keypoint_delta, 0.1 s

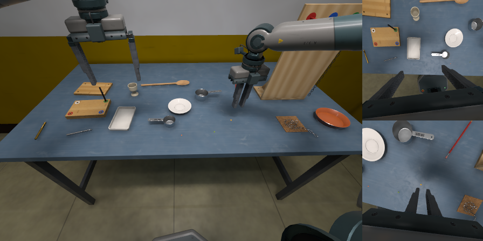R 245 410 499, 1 100 -1, 98 0 19, 22. L -209 249 434, 0 100 0, 98 0 19, 128. Camera 509, 0 72 70, 100 0 0

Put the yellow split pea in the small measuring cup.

R494552498499500502499501502 L477500495
